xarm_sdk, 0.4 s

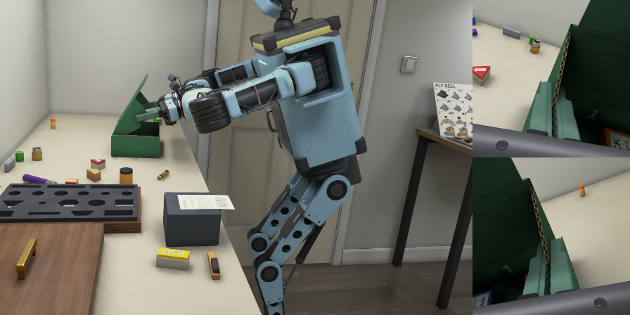R 569 -106 132, 96 0 -28, -2 -100 -6, 2. L 554 98 135, 95 16 -27, 18 -98 6, 2. Base. Camera 397 1507 434, -12 -95 -28, -99 10 9
right.set_servo_cartesian([569.4, -106.1, 131.7, -167.2, -73.6, -13.2])
right.set_gripper_position(18)
left.set_servo_cartesian([554.1, 97.6, 134.6, 167.5, -74.1, 22.4])
left.set_gripper_position(18)
base.move(0.0, 0.0, 0.0)

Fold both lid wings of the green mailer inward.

right.set_servo_cartesian([560.1, -111.5, 114.8, -166.3, -84.3, -9.8])
right.set_gripper_position(0)
left.set_servo_cartesian([544.9, 102.5, 114.7, 171.2, -85.0, 15.1])
left.set_gripper_position(0)
base.move(0.2, 0.2, 0.0)
